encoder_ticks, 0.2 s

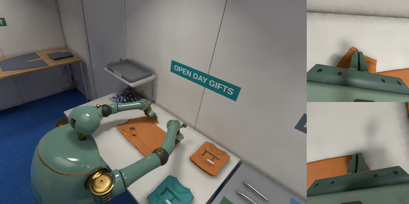R joints 109 11 -96 46 -121 82 11, 769 -130 18, 34 1 -94, 4 -100 0, 5. L joints 98 19 -73 49 82 -67 -143, 825 180 23, 59 -14 -79, -21 -98 2, 3. Torso joints 154. Base. Camera -9 -687 997, 56 61 -56, 76 -65 5
3290,2173,954,2572,677,2985,2179,5,3158,2267,1219,2603,2976,1287,415,3,154,0,0,2048

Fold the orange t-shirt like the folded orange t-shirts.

3302,2212,950,2656,657,2979,2231,7,3166,2311,1212,2705,2962,1248,506,1,154,0,0,2048
